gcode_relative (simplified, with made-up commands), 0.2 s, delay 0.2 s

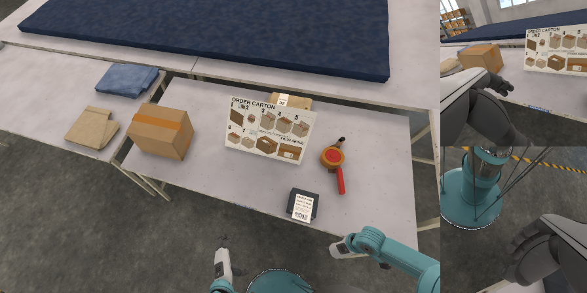R 112 -344 830, -10 -41 -91, 38 83 -41, 22, tips 15 28 124, 21 65 125, 4 65 125. L 358 -12 1048, -7 -50 -86, -97 25 -7, 96, tips 15 12 123, 22 -105 124, 4 -107 125. Base. Camera 307 -5 1850, 43 -25 -87, -65 -75 -11

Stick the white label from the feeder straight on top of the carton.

T1 G91 G1 X13.5 Y9.6 Z-4.3 A-7.2 B1.4 C9.5 S22.1
